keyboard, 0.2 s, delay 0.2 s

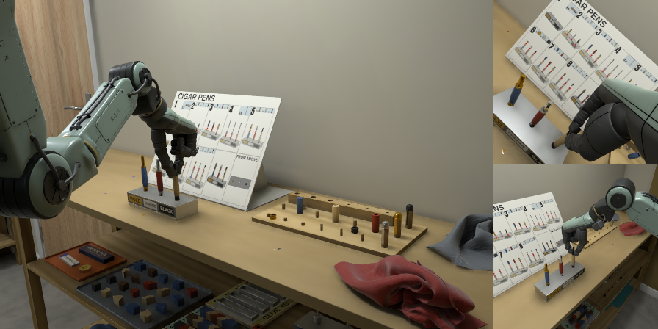R -186 296 1104, 3 100 4, 53 -5 84, 0, tips 20 43 148, 22 67 150, 8 54 76, -13 51 68. Camera 414, -1 26 97, 100 4 0

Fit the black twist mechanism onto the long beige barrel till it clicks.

> r9 z4 thumb 0 -6 0 index -1 6 0
